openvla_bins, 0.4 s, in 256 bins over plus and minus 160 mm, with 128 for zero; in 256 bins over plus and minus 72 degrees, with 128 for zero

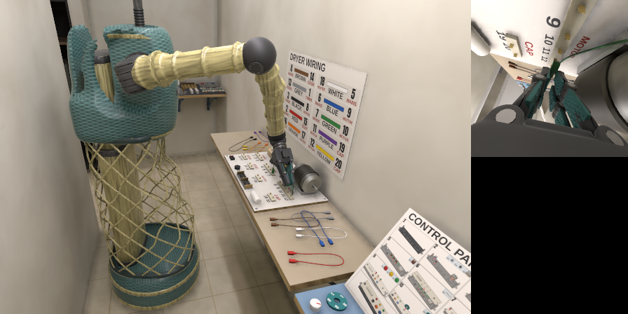R 232 104 1290, 18 91 -37, 96 -9 25, 11. Base. Camera 1589, 3 -89 -45

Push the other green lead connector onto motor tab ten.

127 135 136 128 128 128 21 128 128 128
